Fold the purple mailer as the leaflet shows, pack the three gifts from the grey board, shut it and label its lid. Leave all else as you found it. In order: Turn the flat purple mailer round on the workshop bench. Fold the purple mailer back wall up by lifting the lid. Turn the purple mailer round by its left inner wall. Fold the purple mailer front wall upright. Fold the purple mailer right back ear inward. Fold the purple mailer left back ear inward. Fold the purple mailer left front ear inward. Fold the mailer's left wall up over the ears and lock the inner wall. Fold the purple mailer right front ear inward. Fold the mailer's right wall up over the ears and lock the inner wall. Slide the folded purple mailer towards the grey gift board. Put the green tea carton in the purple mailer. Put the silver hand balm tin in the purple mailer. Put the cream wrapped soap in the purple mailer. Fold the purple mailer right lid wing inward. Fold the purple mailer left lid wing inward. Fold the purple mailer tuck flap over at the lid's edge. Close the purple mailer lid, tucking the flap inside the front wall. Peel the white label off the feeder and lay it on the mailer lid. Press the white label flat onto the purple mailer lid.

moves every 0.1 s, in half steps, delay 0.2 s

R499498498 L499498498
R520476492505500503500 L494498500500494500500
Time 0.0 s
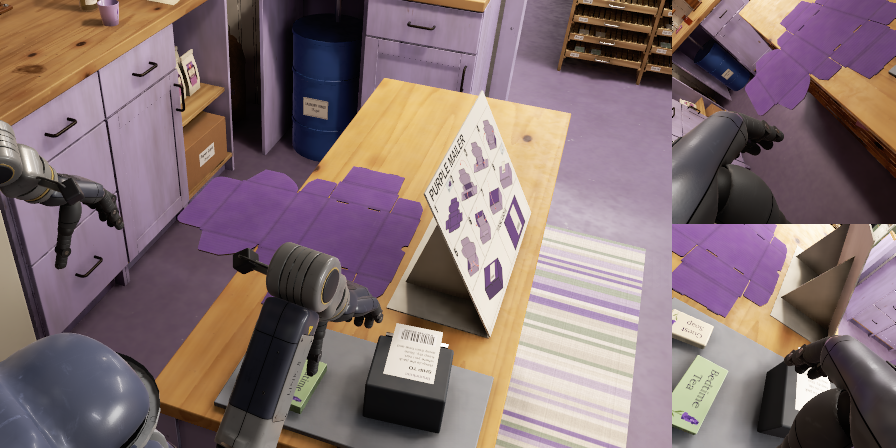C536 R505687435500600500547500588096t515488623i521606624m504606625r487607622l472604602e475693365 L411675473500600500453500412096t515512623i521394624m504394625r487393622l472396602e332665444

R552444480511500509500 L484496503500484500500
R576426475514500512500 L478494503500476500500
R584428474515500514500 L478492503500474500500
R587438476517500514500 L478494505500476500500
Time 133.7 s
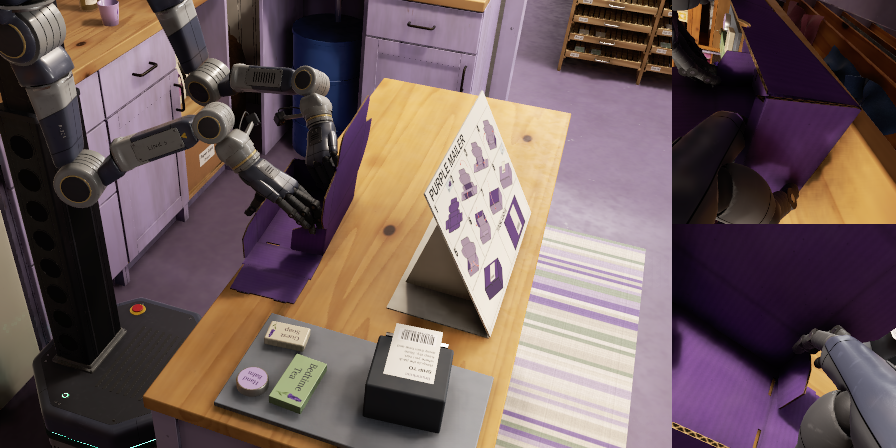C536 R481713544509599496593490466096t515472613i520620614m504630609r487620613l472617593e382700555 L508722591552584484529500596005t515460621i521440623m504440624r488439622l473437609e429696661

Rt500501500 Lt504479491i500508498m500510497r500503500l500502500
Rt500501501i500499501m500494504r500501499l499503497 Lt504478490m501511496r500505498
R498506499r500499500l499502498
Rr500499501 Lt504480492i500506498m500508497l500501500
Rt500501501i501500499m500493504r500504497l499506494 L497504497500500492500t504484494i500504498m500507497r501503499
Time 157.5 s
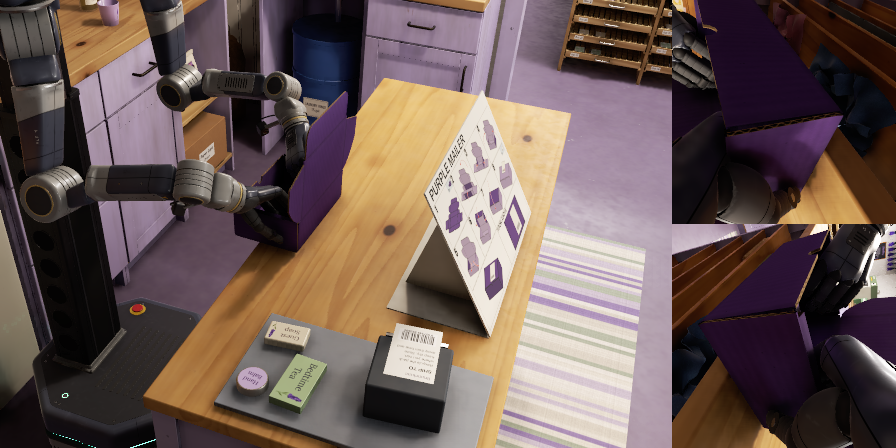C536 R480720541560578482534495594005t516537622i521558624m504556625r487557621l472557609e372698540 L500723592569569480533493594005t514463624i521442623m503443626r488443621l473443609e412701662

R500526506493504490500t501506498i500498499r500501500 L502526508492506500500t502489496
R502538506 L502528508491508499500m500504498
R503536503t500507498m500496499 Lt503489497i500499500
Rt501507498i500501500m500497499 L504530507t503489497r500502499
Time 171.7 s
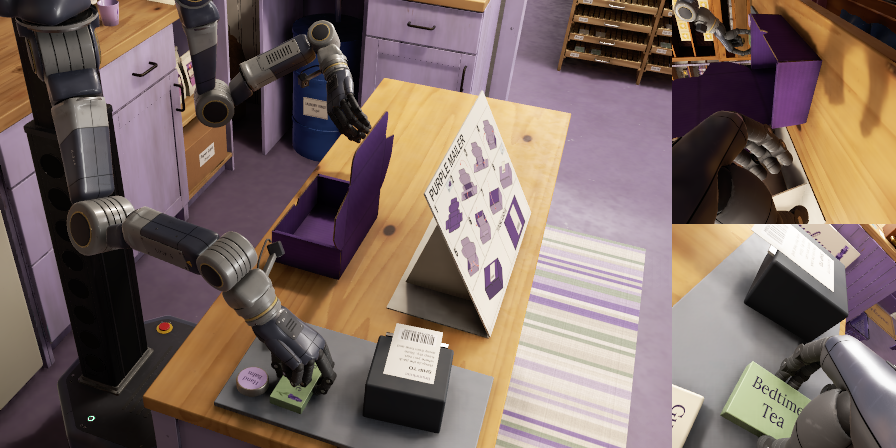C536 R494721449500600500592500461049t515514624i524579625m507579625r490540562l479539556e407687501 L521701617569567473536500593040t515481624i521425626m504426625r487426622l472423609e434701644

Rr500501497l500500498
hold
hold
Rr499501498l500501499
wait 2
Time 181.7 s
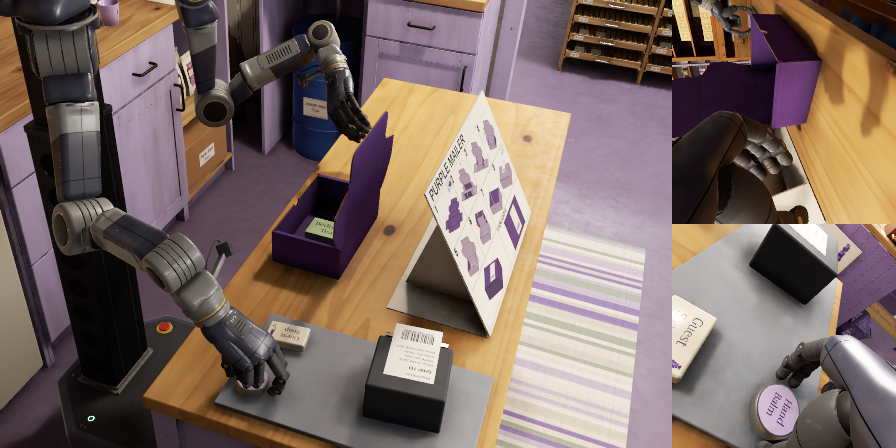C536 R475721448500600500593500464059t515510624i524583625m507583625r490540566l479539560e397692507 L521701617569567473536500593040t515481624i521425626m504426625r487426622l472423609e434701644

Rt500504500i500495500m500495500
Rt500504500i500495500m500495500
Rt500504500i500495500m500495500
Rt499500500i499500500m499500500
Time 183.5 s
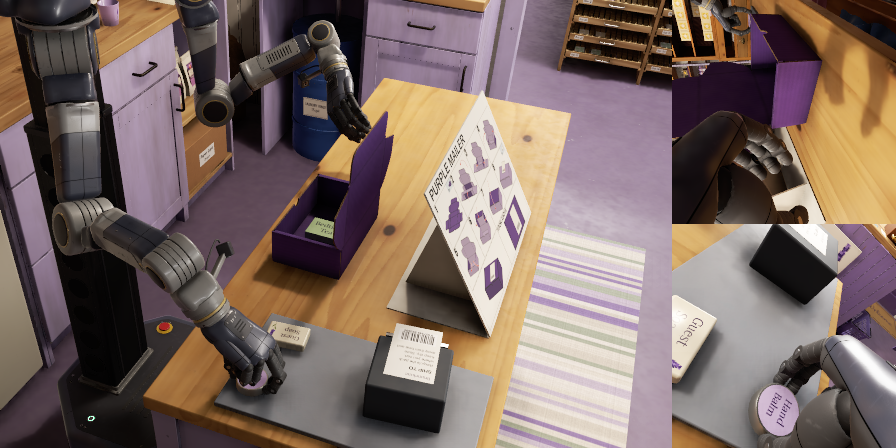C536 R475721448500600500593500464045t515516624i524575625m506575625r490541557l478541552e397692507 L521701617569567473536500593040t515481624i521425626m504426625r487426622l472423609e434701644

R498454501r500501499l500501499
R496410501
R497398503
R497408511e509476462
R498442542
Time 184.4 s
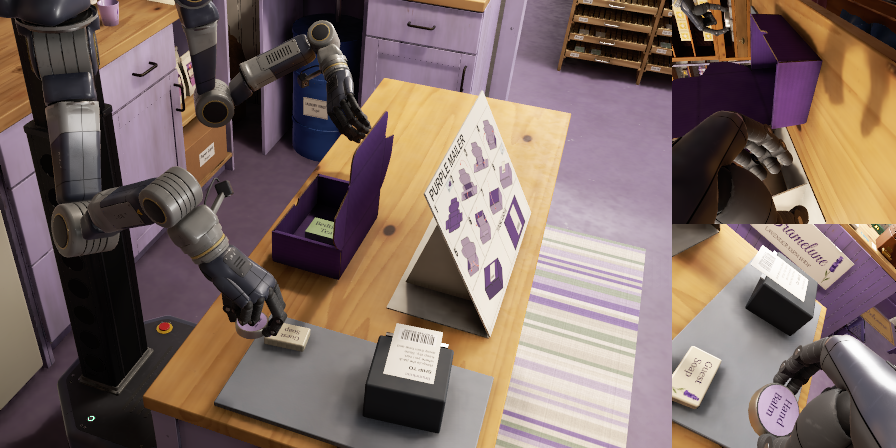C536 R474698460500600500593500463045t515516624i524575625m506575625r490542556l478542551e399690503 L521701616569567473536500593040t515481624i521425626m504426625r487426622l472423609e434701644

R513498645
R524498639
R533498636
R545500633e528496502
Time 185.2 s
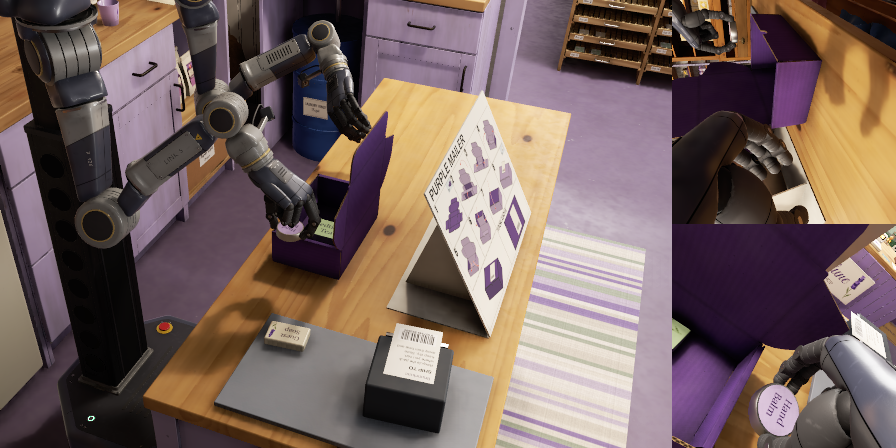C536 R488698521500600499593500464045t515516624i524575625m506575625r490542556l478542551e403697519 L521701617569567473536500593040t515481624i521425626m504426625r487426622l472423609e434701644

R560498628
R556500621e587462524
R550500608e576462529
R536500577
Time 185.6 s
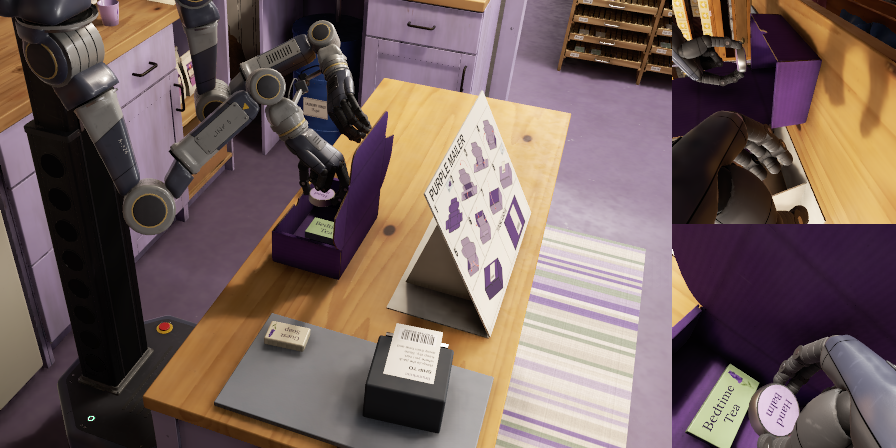C536 R502698550499600499593500464045t515516624i524575625m506575625r490542556l478542551e422691521 L521701617569567473536500593040t515481624i521425626m504426625r487426622l472423609e434701644

R520508546
R508544519
R501580502
R497592497
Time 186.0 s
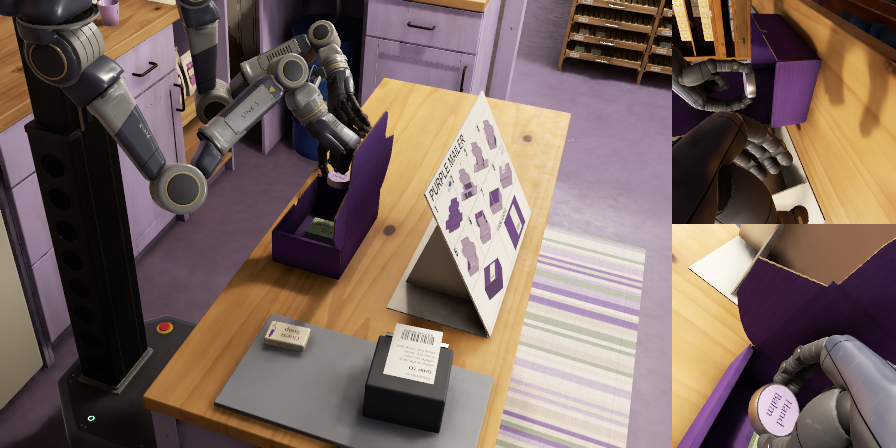C536 R509700566500600499593500464045t515516624i524575625m506575625r490542556l478542551e434685527 L522701617569567473536500593040t515481624i521425626m504426625r487426622l472423609e434701644

R497584497
R498562499
R498540499
R498518499
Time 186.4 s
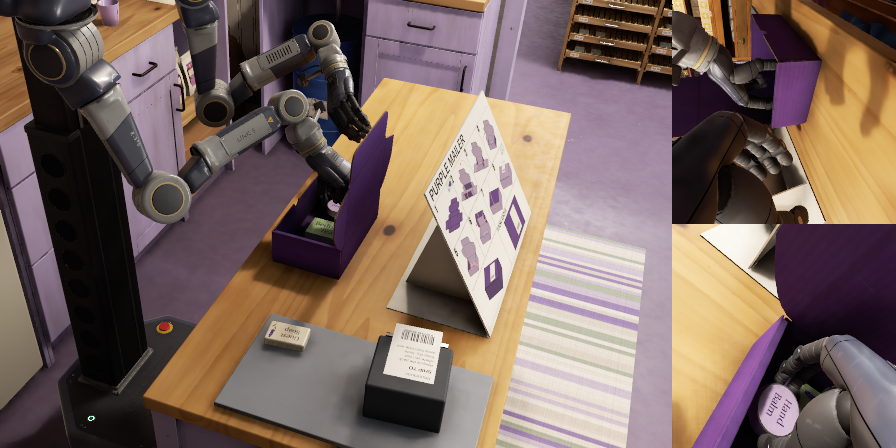C536 R509719565499600500593500464045t515516624i524575625m506575625r490542556l478542551e426690528 L521701617569567473536500593040t515481624i521425626m504426625r487426622l472423609e434701644

hold
hold
Rt501511499i499494500m500495499
Rt500499500i500499500m500499500
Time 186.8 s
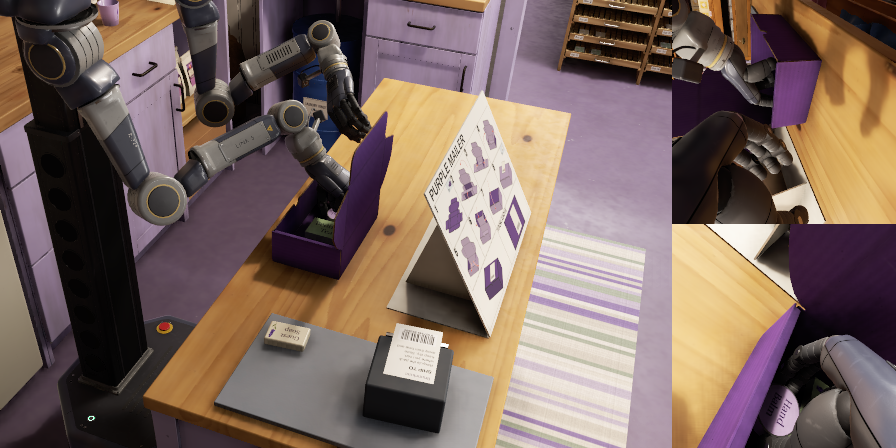C536 R509723565500600500593500464045t515516624i524575625m506575625r490542556l478542551e424692528 L521701617569567473536500593040t515481624i521425626m504426625r487426622l472423609e434701644

Rt500499500i500501500m500501500
Rt500498500i500503500m500503500
Rt500497500i500504500m500504500
Rt500493500i500508500m500509500r500499502l500499501
Rt500486500i500515500m500516500l501498505
Rt500487500i500515500m500516500r500499506l500499503
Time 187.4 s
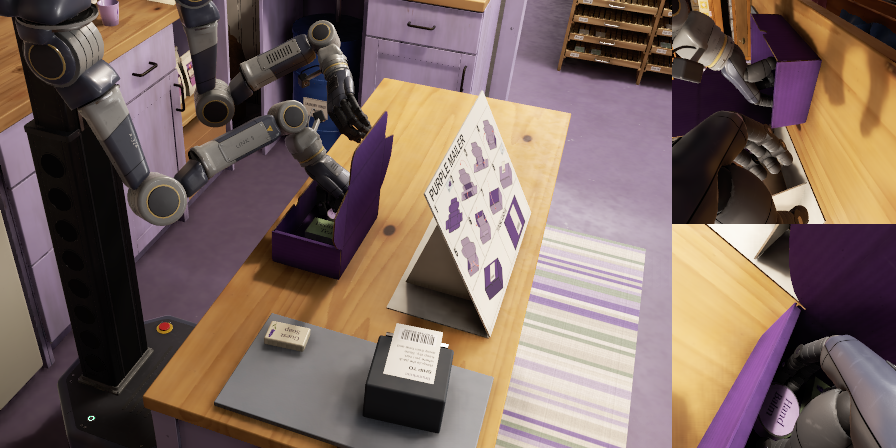C536 R509723565500600500593500464053t515511624i524579626m507579625r490542556l478542551e424692528 L521701617569567473536500593040t515481624i521425626m504426625r487426622l472423609e434701644

Rr500499504l501499505
Rl501499504
Rr500500502
Rr500500502l500500502
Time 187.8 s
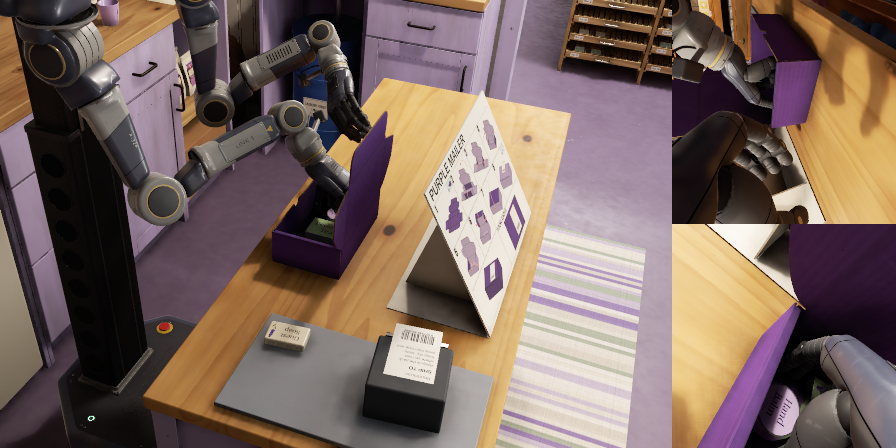C536 R509723565500600500593500464083t515498624i524595626m507596625r490540562l478540556e424692528 L521701617569567473536500593040t515481624i521425626m504426625r487426622l472423609e434701644

Rr500500502l500500502
Rr500500502
R496480501r500500502
R494448502m499501500e521486494
R487420504e531480493
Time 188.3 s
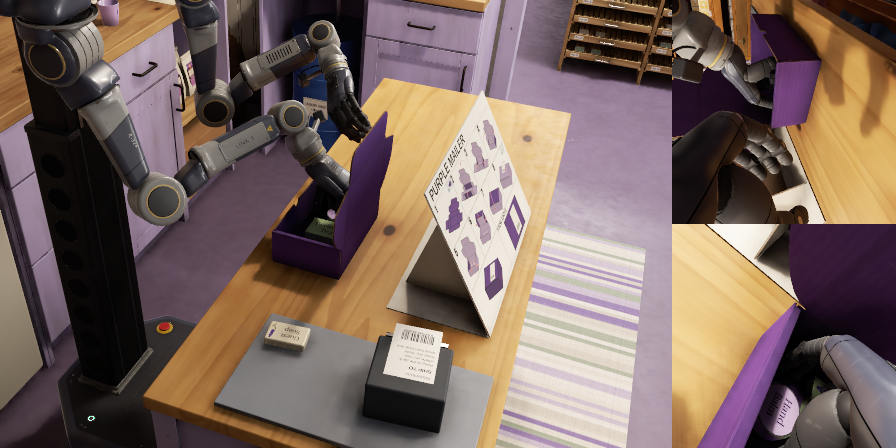C536 R509723565500600500593500464084t515497624i524596626m507596625r490540565l479539560e424692528 L521701617569567473536500593040t515481624i521425626m504426625r487426622l472423609e434701644

R477402507
R462416478
R448452424m501500500
R440478385499498502500
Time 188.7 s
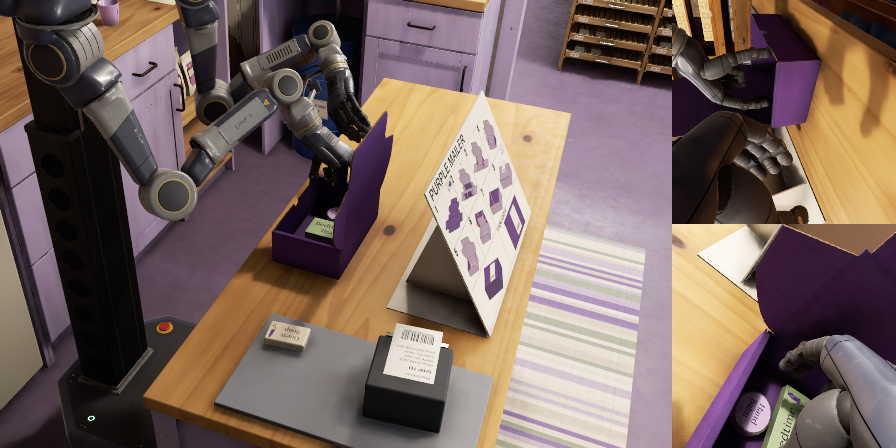C536 R506704566500600500593500464084t515497624i524596626m506597625r490540566l479539560e429688527 L522701617569567473536500593040t515481624i521425626m504426625r487426622l472423609e434701644

R437488375
R442490378496496501500e422524478
R448490384
R453492387496496501500
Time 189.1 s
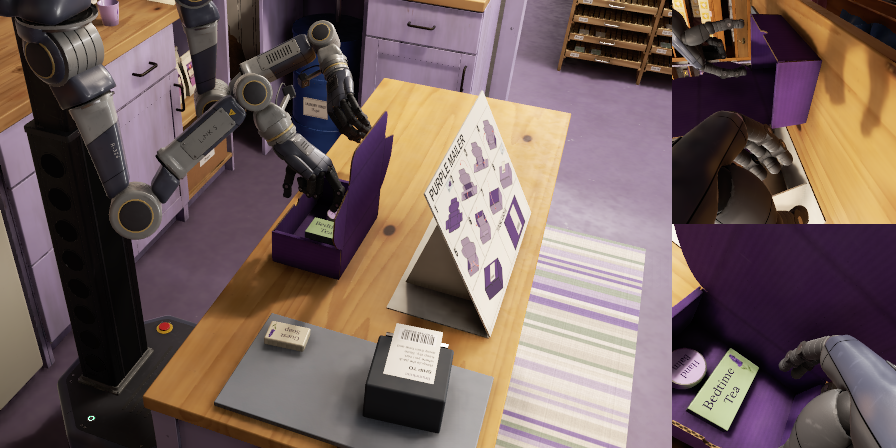C536 R493699541500600499594500465084t515497624i524596626m507597625r490540566l479539560e415694521 L521701617569567473536500593040t515481624i521425626m504426625r487426622l472423609e434701644

R458494389495496504500
R462496390495496504500
R467498393494494502500
R479500391494494502500
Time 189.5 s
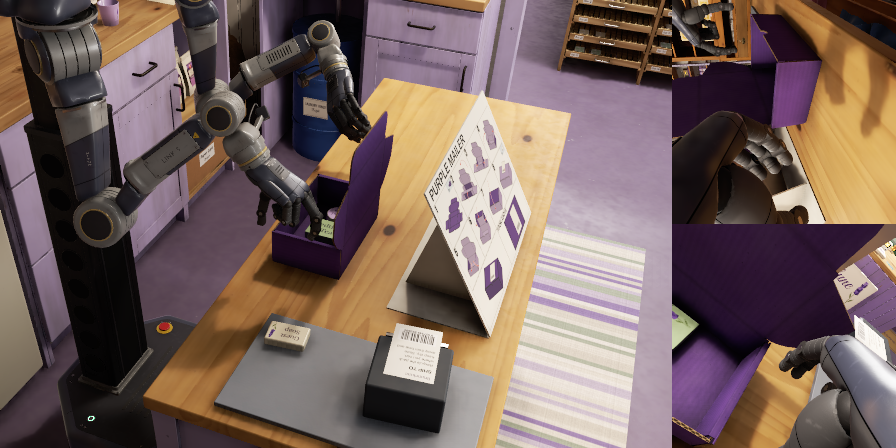C536 R484698516498600496595500468084t515497624i524596626m507597625r490540566l479539560e402697520 L521701617569567473536500593040t515481624i521425626m504426625r487426622l472423609e434701644

R499500387492494502500
R523502382492492502500e515476439
R542504376492492502500e524466428
R538504405494494502500e521468445
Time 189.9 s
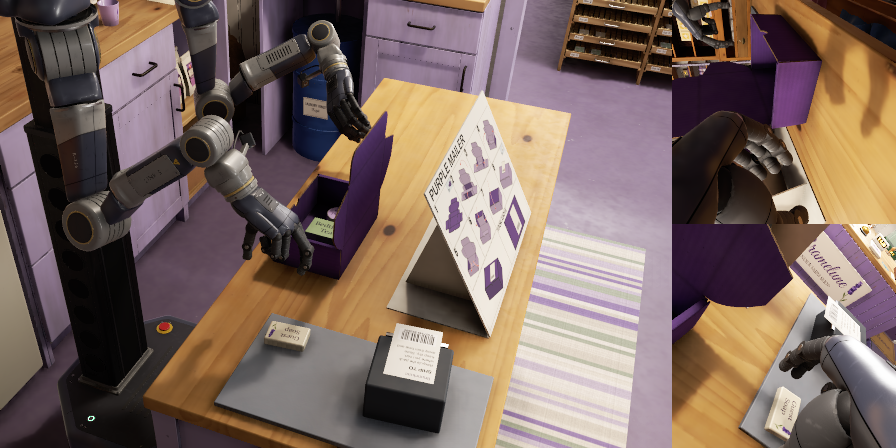C536 R482698491497600492596500473084t515497624i524596626m507597625r490540566l479539560e399696516 L521701617569567473536500593040t515481624i521425626m504426625r487426622l472423609e434701644

R516500457496498499500e510484478
hold
hold
R499498504
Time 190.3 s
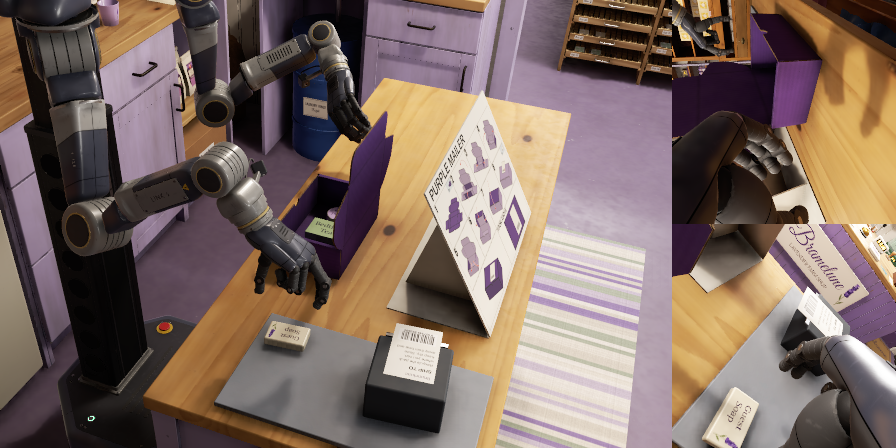C536 R488699474496599488597501476084t515497624i524596626m507597625r490540566l479539560e403690505 L522701616569567473536500593040t515481624i521425626m504426625r487426622l472423609e434701644

R501518502
R498552501500502500500
R496574499
R496578501499502498500
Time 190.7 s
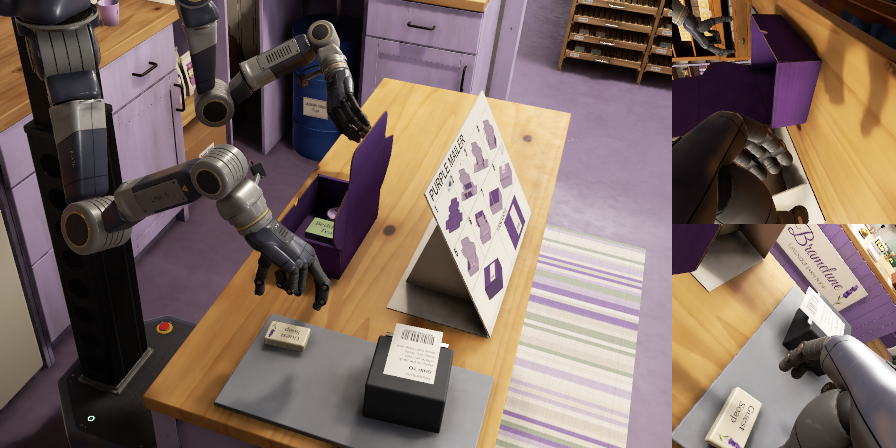C536 R488702475497599488597500476084t515497624i524596626m507597625r490540566l479539560e403691506 L521701617569567473536500593040t515481624i521425626m504426625r487426622l472423609e434701644

R496568501
R499552502
R498532501
R498512501
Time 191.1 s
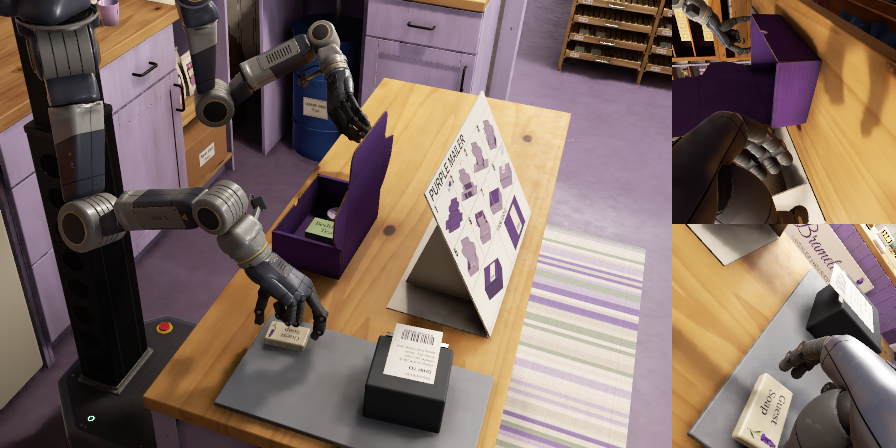C536 R487718474497599488597500475084t515497624i524596626m507597625r490540566l479539560e398696514 L521701617569567473536500593040t515481624i521425626m504426625r487426622l472423609e434701644

hold
hold
Rt500504500i500497500m500496500
Ri500496500m500495500
Rt500504500i500496500m500495500
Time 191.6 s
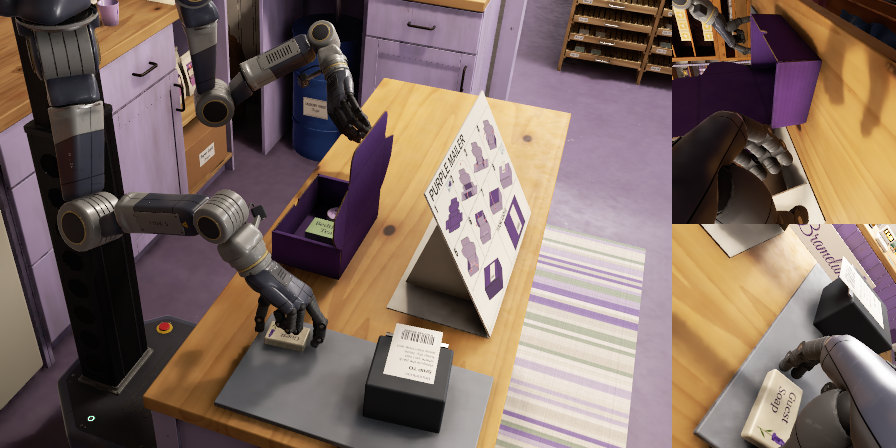C536 R487721474497599488597500475084t515497624i524596626m507597625r490540566l479539560e397696516 L521701617569567473536500593040t515481624i521425626m504426625r487426622l472423609e434701644

Rt500504500i500496500m500495500
Rt500504500i500496500m500495500
Rt500504500i500496500m500495500
Rt500504500i500496500m500495500
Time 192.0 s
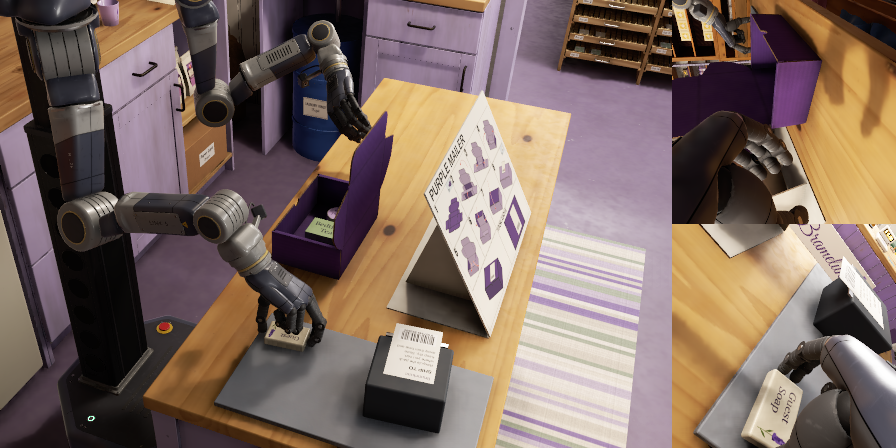C536 R487721474497599488597500475072t515503625i524590626m507590625r490540566l479539560e397696516 L521701617569567473536500593040t515481624i521425626m504426625r487426622l472423609e434701644

Rt500499500i500496500m499500500
Rt500501500i500501500m500499500
Rt500509500i499498500m500496499r500500499l500500499
Rt501517500i499494500m500492499r500500497l500500497
Rt501520499i499491500m500491499l501500497
Rm500490499r500500497
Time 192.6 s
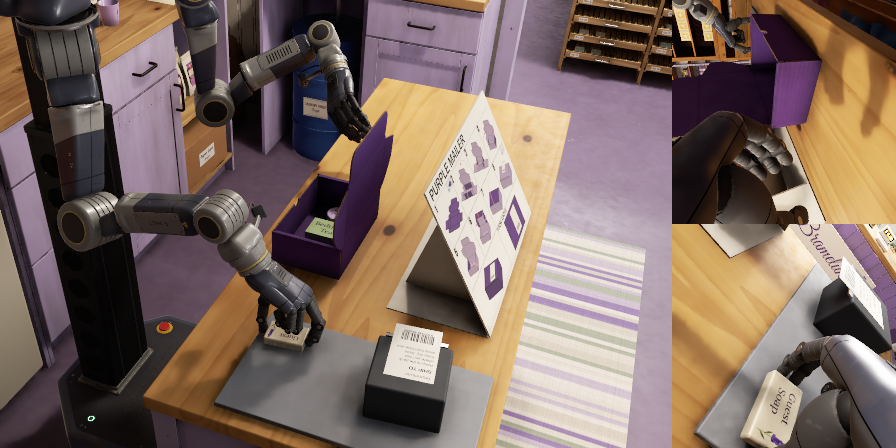C536 R487721474497599488597500475067t515505624i524587626m506587625r490540566l479539560e397696516 L521701617569567473536500593040t515481624i521425626m504426625r487426622l472423609e434701644

Rt500519499i500490500m500489499r500500497l501501498
Rl500500498
Rr500500497l500500498
Rl500500498
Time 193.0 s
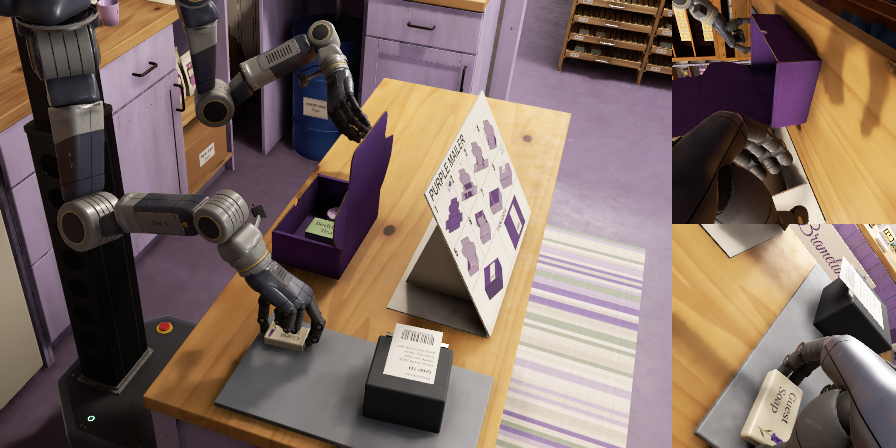C536 R487721474497599488597500475065t515507625i524586626m506586625r490540561l479540556e397696516 L521701617569567473536500593040t515481624i521425626m504426625r487426622l472423609e434701644

Rr500501497l500501498
hold
Rl500501498
hold
Rr499501499l500501498
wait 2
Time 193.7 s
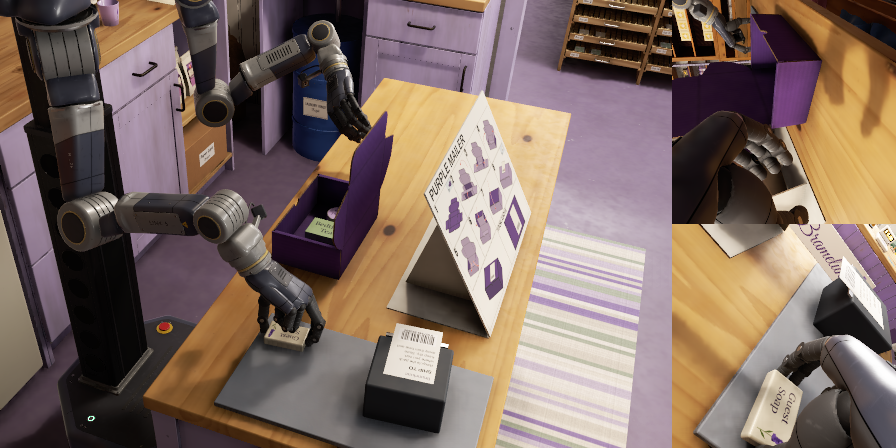C536 R487721474497599488597500475065t515506625i524586626m507586625r490541557l478542551e397696516 L521701617569567473536500593040t515481624i521425626m504426625r487426622l472423609e434701644

Rt501519498r500502499
hold
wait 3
R498456501
R498412499
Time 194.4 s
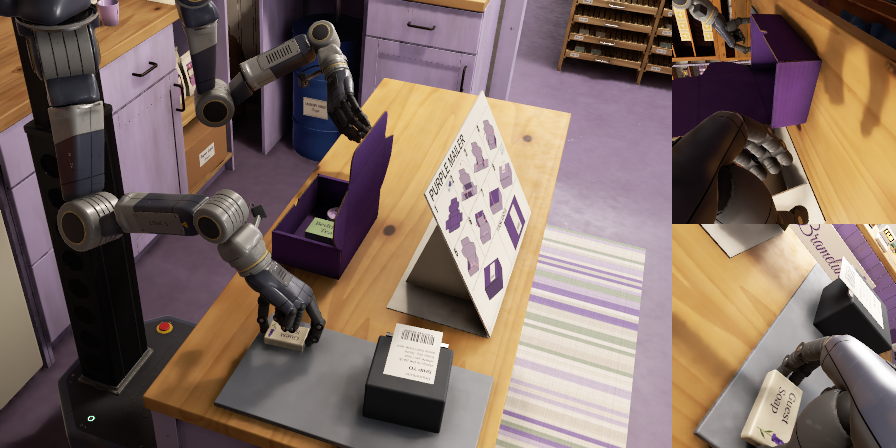C536 R487721474497599488597500475065t515506624i524586626m507586625r490543556l478542551e397696516 L521701617569567473536500593040t515481624i521425626m504426625r487426622l472423609e434701644

R496396501
R492406515e523476458
R476440558502504501500
R461476600502506501500
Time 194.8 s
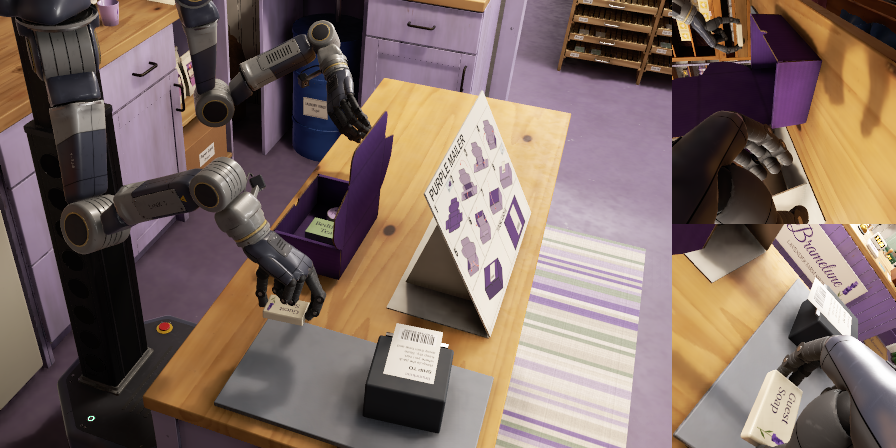C536 R487703475498599488597499475065t515506624i524586626m507586625r490543556l478542551e401694510 L521701617569567473536500593040t515481624i521425626m504426625r487426622l472423609e434701644

R466492628500506500500
R483496637500508500500
R517500633501508502500
R551502627501506502500t502520499m499490498
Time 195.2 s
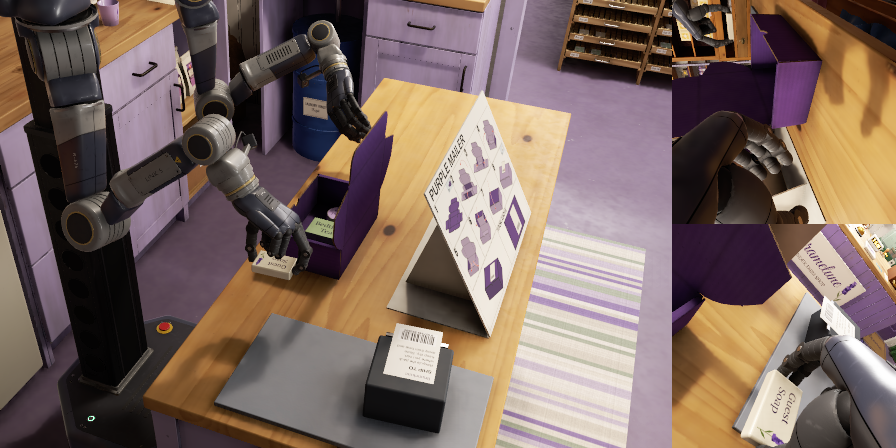C536 R481697497497599488596499470065t515506624i524586626m507586625r490543556l478542551e399696515 L521701617569567473536500593040t515481624i521425626m504426625r487426622l472423609e434701644

R567502624500506500500e575478485
R566502620500506500500e585472491
R551502599e574474503
R535508573502502499500
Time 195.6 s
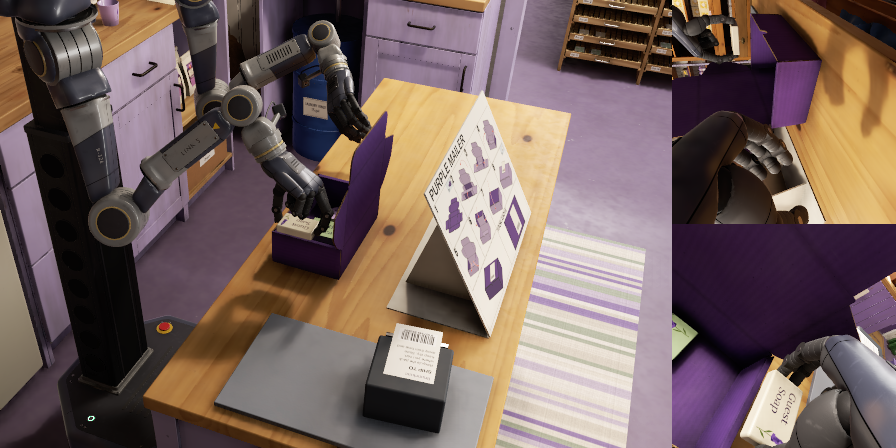C536 R492698525496599488594500465065t516506624i524586626m506586625r490543556l478542551e409695517 L522701617569567473536500593040t515481624i521425626m504426625r487426622l472423609e434701644

R518540538
R504576511
R495590497
R497584497
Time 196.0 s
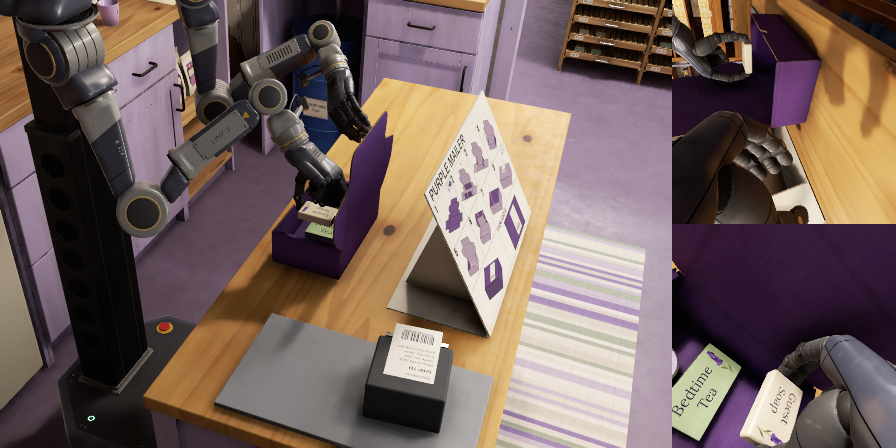C536 R499705539495599489593501464065t516506624i524586626m506586625r490543556l478542551e419692519 L521701617569567473536500593040t515481624i521425626m504426625r487426622l472423609e434701644

R498564499
R498542501
R498520501t500520499
hold
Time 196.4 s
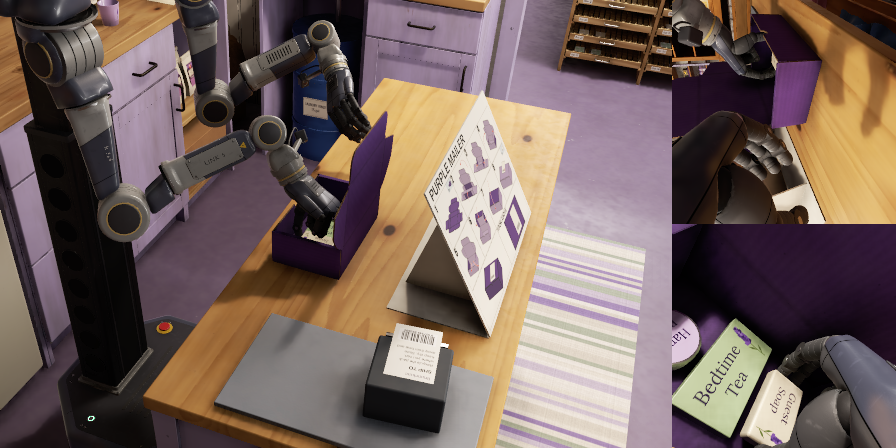C536 R499721538495599489593501464065t516506624i524586626m506586625r490543556l478542551e409696523 L521701617569567473536500593040t515481624i521425626m504426625r487426622l472423609e434701644

hold
Rt500510500i500496500m500495500
Rt501500500i500499500m500499500
Rt500499500i500502500m500501500
Rt500498500i500503500m500503500
Rt500497500i500504500m500504500
Rt500493500i500507500m500508500r500499502l500499501
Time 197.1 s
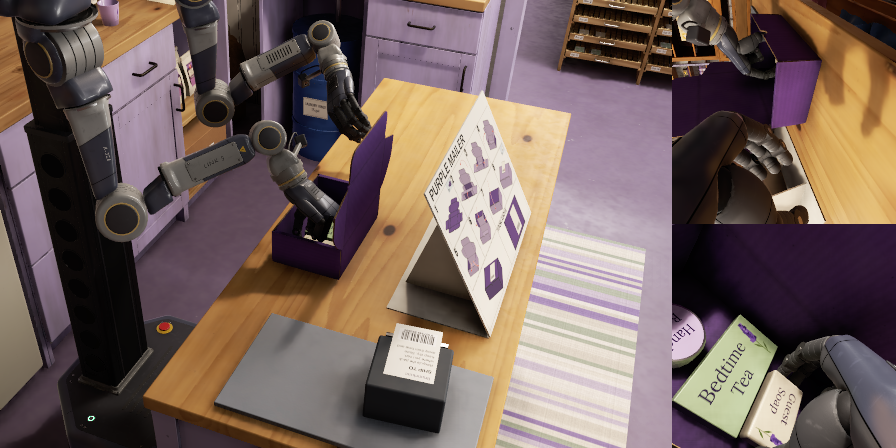C536 R499723539495599489593500464068t516504624i524588626m506587625r490543556l478542551e408697524 L521701617569567473536500593040t515481624i521425626m504426625r487426622l472423609e434701644

Rt499494500r500500504l501497503
Rt499497500i500504500r500499505l500499504
Rr500497505l500499503
Rr500497504l501500505
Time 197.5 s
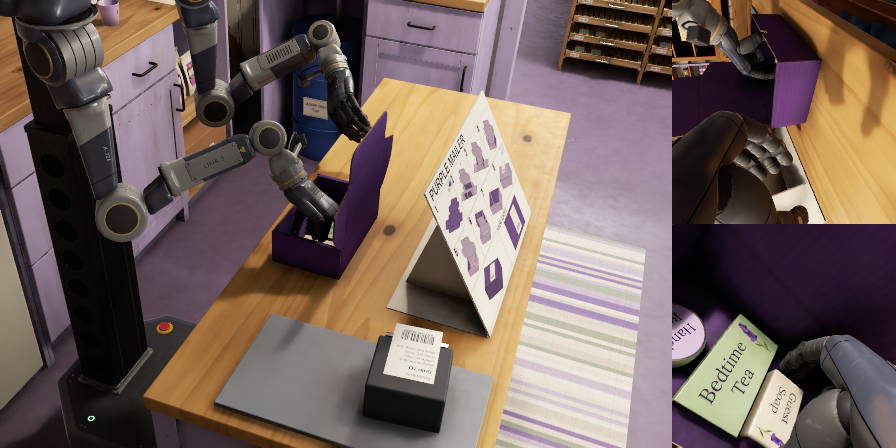C536 R499723539495599489593501464082t516497624i524595626m506595625r490543559l478540553e408697524 L521701617569567473536500593040t515481624i521425626m504426625r487426622l472423609e434701644

Rm500501500r500498503
Rr500500502l501500504
R496480499r500500502l500500502
R494448500
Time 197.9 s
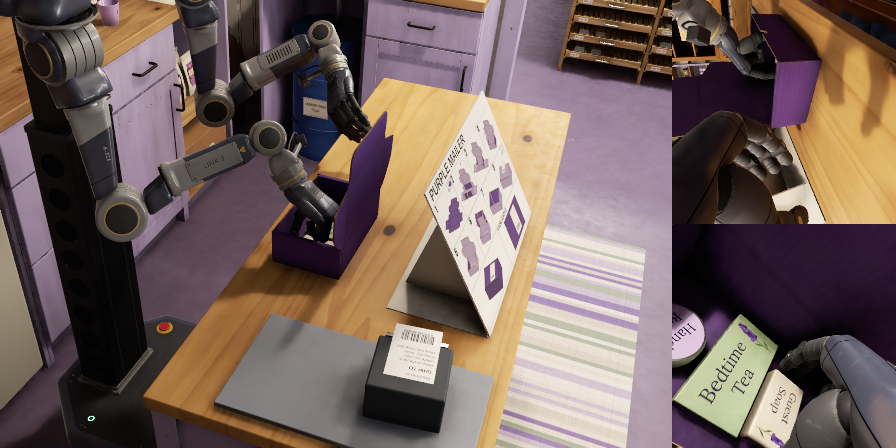C536 R499723539495599489593500464083t515497624i524596626m506595625r490539564l479539558e408697524 L521701617569567473536500593040t515481624i521425626m504426625r487426622l472423609e434701644

R489420504r500501501e534484481
R480404508e542480479
R461416481513500494500e496498487
R439448429537496483500
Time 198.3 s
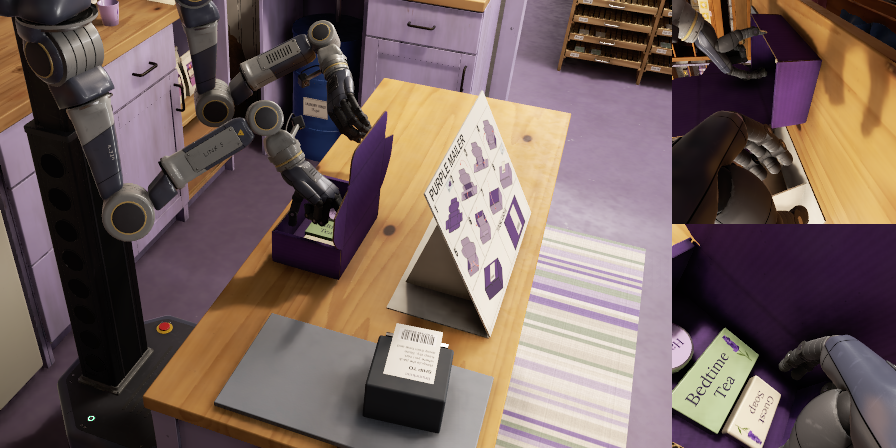C536 R497710539496599489593500464083t515497624i524596626m506596625r490540566l479539560e412695522 L521701617569567473536500593040t515481624i521425626m504426625r487426622l472423609e434701644

R427470392553494475500 L485496477
R430476387558492472500 L460490431
R441480401558490472500 L446490397499500498500
R454486418558488476500 L446494393
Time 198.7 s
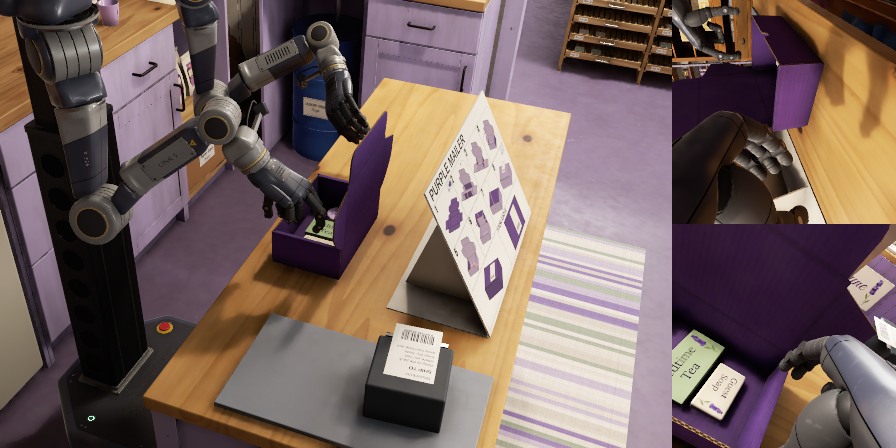C536 R485699524509598519594498467083t515497624i524596626m506596625r490541566l479539560e398699525 L519701613569567473536500593040t515481624i521425626m504426625r487426622l472423609e433701643

R477490432557484482500 L452496398499500496500
R507492439559480488500 L461496405498500494500
R532494446556480493500 L476506422498500494500
R551498455549478497500 L502524445499502490500
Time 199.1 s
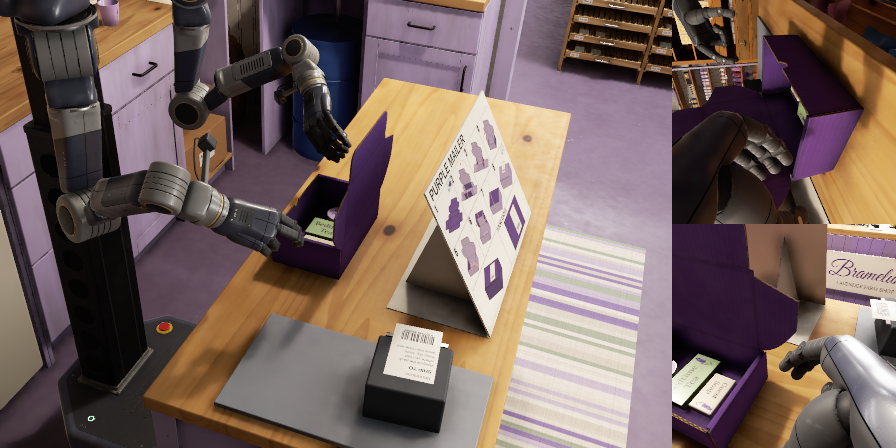C536 R478695508520577560597495475083t515497624i524596626m506596625r490541566l479539560e392700526 L508700589571565473536499593040t515481624i521425626m504426625r487426622l472423609e422701640

R564502462542478500500 L520536463500502487500
R568502483535480500500 L531542472500500487500
R570504525527484500500 L540548480499500490500
R559504543515490500500 L540548486498500492500
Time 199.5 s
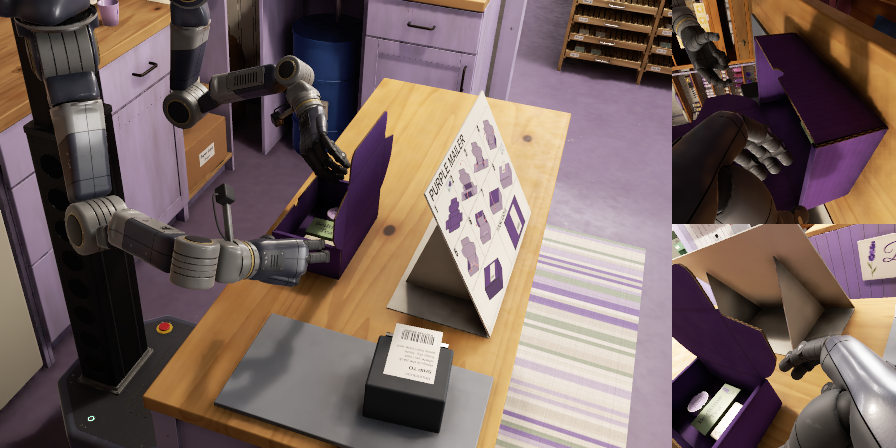C536 R490694498508550586600500491083t515497624i524596626m506596625r490541566l479539560e403692507 L510705577575560473536496593040t515481624i521425626m504426625r487426622l472423609e419701641

R528502529506496500500 L533542492
R504500511 L520536496
R497500503 L508532498499502498500
L500524500
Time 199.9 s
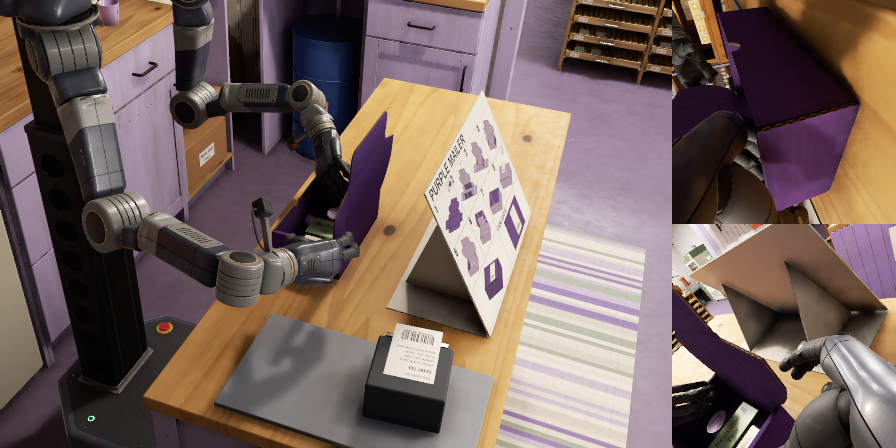C536 R500694504502540592600500498083t515497624i524596626m506596625r490541566l479539560e412687503 L519716574578557473536496593040t515481624i521425626m504426625r487426622l472423609e422701641

L498512501
hold
L501508502
hold
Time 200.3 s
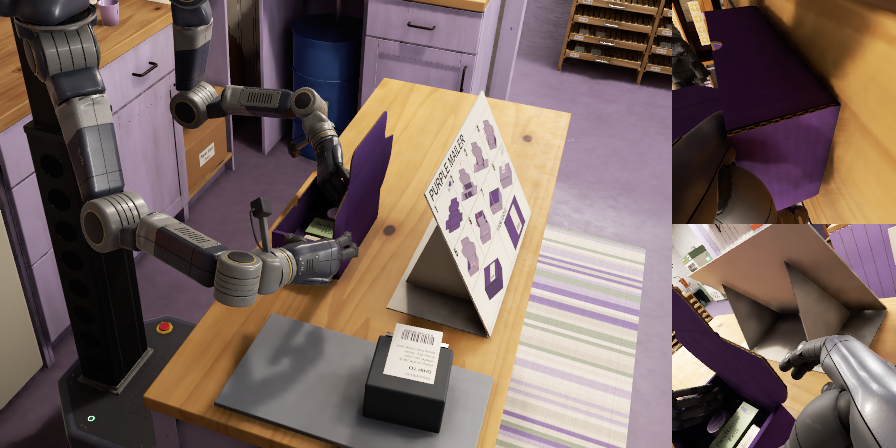C536 R499694504502540592600500497083t515497624i524596626m506596625r490541566l479539560e412687504 L519719573578557472536496593040t515481624i521425626m504426625r487426622l472423609e423701641

hold
L499512502499500496500t500497501i500505500m500504500r500504500l500503500
L501516502t500496501i500506500m500505500r500506500l500505500
Lt500495501i500507500m500505500r500506500l500505500
R497500503 Lt500494500i500507500m500506500r500506500l500505500
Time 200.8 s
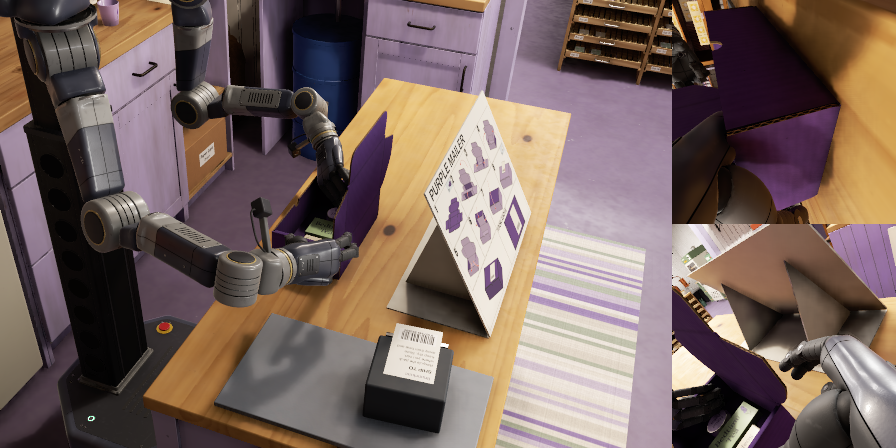C536 R499694504502540592600500497083t515497624i524596626m506596625r490541566l479539560e412687504 L519719573577557472536496593039t515480624i521427626m504427626r487427622l472424609e423701641

R479502513502504499500e474518512 L501514502t500494500i500507500m500505500r500506500l500505500
R457504524504508499500 Lt500493500i500507500m500506500r500506500l500505500
R448504528504512499500 Lt500494500i500507500m500506500r500506500l500505500
R451504530504514501500 Lt500494500i500507500m500506500r500506500l500505500
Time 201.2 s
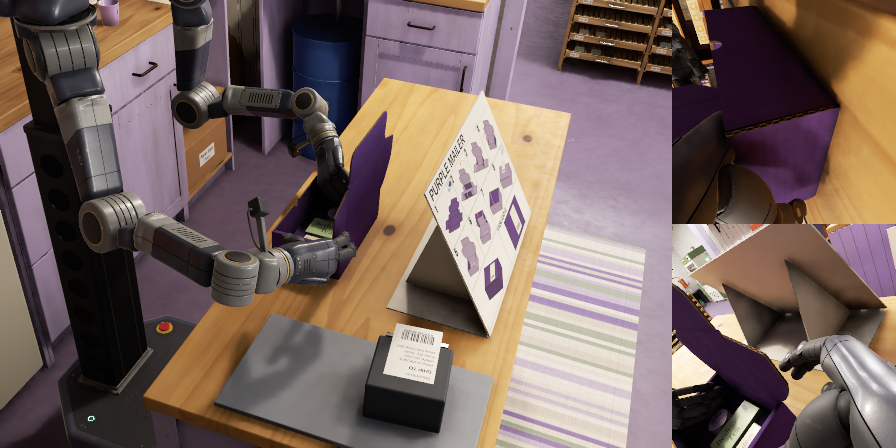C536 R497695505503540592600500496083t515497624i524596626m506596625r490541566l479539560e410689505 L519719573577558473536496593024t515474625i521436626m504434626r487435622l473431609e424701641

R458508540502518501500 Lt500494499i500507499m500506499r500506500l500505500
R463510549500524500500 Lt500494500i500502499m500506500r500506500l500505500
R475506554500528500500 Lt500499500m500505500l500505500
R490500555500530500500i499497500 Lt501494498i500506498m500501499r500503499l500509500
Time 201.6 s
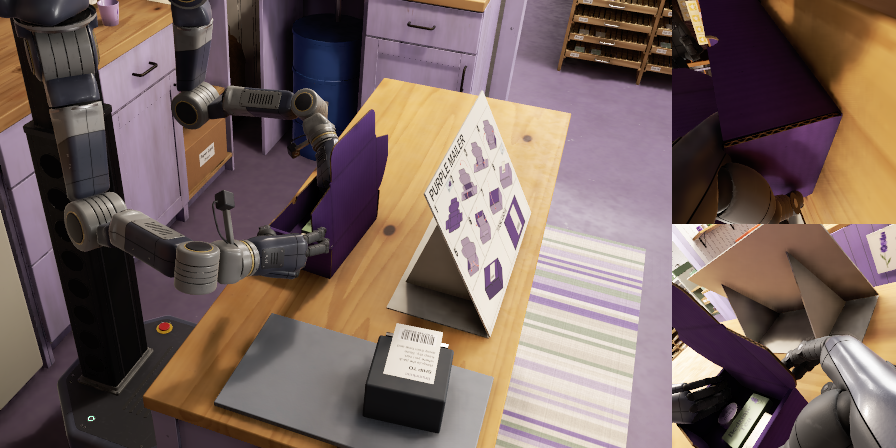C536 R487696511515537592599500484084t515497624i524597625m506596625r490541566l479539560e398697518 L519720573577558473536495593009t515466625i521443626m504441625r487442622l473437609e424701641

R500496556500532500500 Lt502484493i499512496m500503497r501505498
R509492556500532500500i500496500m500499500 Lt503473488i499515494m501505496r501505498
R516492554500532500500 Lt503472487i499515494m501506497
R521492550500532500500 Ll501502499
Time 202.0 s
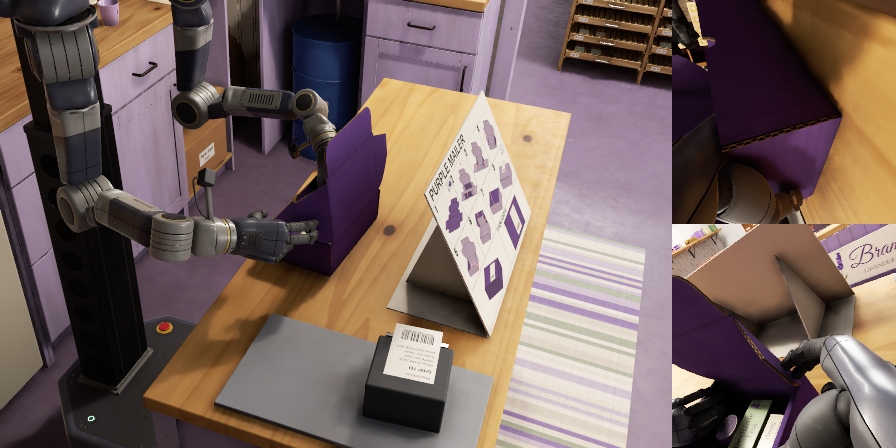C536 R485696521537537585592500460084t515497624i523597625m506596625r490541566l479539560e388701539 L519720573577558472537496593006t515465624i521445625m504444625r487445622l472446610e424701641

R528492544501532502500i501497501 Lt503473488i499515494
R533494540501534502500 Lm500504498
R538498536500534500500
R540500534500534500500
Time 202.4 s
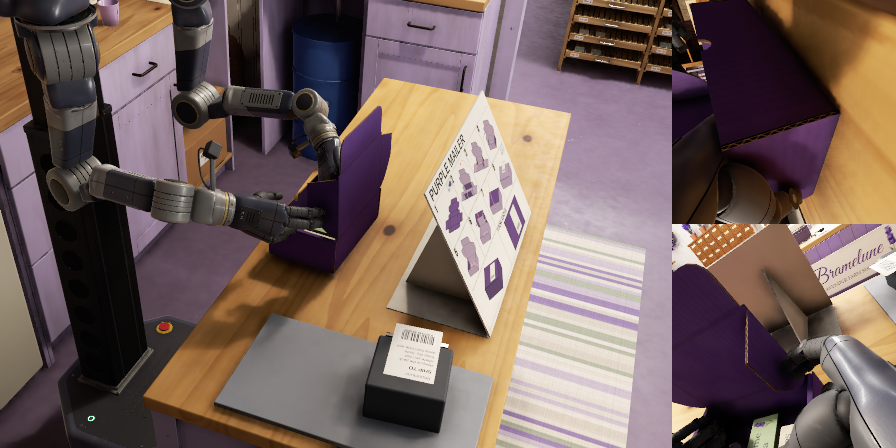C536 R490694530558537572578500437083t515497624i523596625m506596625r490541566l479539560e379700553 L520720574577558473536495593004t516464624i521445625m505445624r488446622l473448609e424701641

R543502531500532500500e498496513 Ll499500500
R547502530500532500500e515496521
R550506527498530501500e528496529
R551508522498528501500e540490548
